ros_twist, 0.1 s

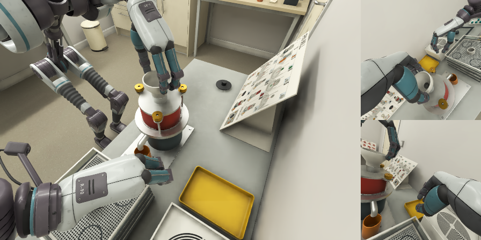R 857 -357 180, 15 46 -87, 69 58 43, 15, tips 21 40 153, 30 76 154, 6 75 154. L 745 -159 275, 0 0 -100, -94 35 0, 72, tips 22 -12 153, 34 -104 155, 9 -105 155. Base. Camera 978 -442 540, -31 55 -77, 86 50 1

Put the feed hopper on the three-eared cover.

right_twist: {linear: {x: 0.000, y: 0.000, z: 0.000}, angular: {x: 0.00, y: 0.00, z: 0.00}}
right_gripper: {position: 0.015}
right_thumb: {thumb_x: 0.000, thumb_y: 0.000, thumb_z: 0.000}
right_index: {index_x: 0.000, index_y: 0.000, index_z: 0.000}
right_middle: {middle_x: 0.000, middle_y: 0.000, middle_z: 0.000}
left_twist: {linear: {x: 0.004, y: 0.000, z: 0.001}, angular: {x: 0.00, y: 0.00, z: 0.06}}
left_gripper: {position: 0.073}
left_thumb: {thumb_x: 0.000, thumb_y: 0.000, thumb_z: 0.000}
left_index: {index_x: 0.000, index_y: -0.011, index_z: 0.000}
left_middle: {middle_x: 0.000, middle_y: -0.011, middle_z: 0.000}
cmd_vel: {linear: {x: 0.000, y: 0.000}, angular: {z: 0.00}}
